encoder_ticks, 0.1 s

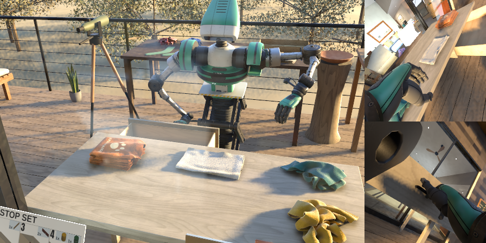R joints 10 53 -100 95 -90 -103 138, 222 -238 657, 83 -5 -56, 56 -3 83, 0, tips 65 96 80, 14 90 126, 4 86 112, -13 82 116, -25 35 89. L joints 63 103 -60 111 125 -44 -43, 452 392 955, 12 -11 -99, -78 60 -16, 35, tips 15 -22 124, 21 -72 125, 4 -72 125, -12 -72 122, -28 -74 110. Torso joints 222. Base. Camera 2069 417 1733, -85 -29 -45, -30 95 -4
2159,2651,913,3133,1027,872,3617,0,65,96,80,14,90,126,4,86,112,-13,82,116,-25,35,89,2760,3218,1364,3306,3475,1548,1561,35,15,-22,124,21,-72,125,4,-72,125,-12,-72,122,-28,-74,110,222,0,0,2048

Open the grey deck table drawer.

2129,2636,929,3107,1016,858,3624,0,65,96,80,13,83,127,5,85,111,-12,72,114,-25,35,89,2760,3220,1365,3309,3474,1548,1564,34,15,-21,125,20,-72,125,4,-72,125,-12,-72,122,-28,-74,110,221,0,0,2048
